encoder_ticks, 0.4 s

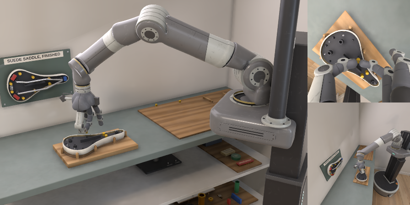R joints -33 59 -36 78 21 65 48, 703 134 80, 0 0 -100, 24 -97 0, 4, tips 0 -16 158, 30 95 176, 0 11 160, -30 95 176. Torso joints 862. Base. Camera -241 1350 803, 42 -83 -37, -89 -46 -1
1668,2724,1640,2931,2283,2782,2593,4,0,-16,158,30,95,176,0,11,160,-30,95,176,862,0,0,2048

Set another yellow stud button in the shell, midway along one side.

1671,2734,1646,2931,2291,2770,2594,0,0,-9,154,30,95,176,0,2,155,-30,95,176,862,0,0,2048
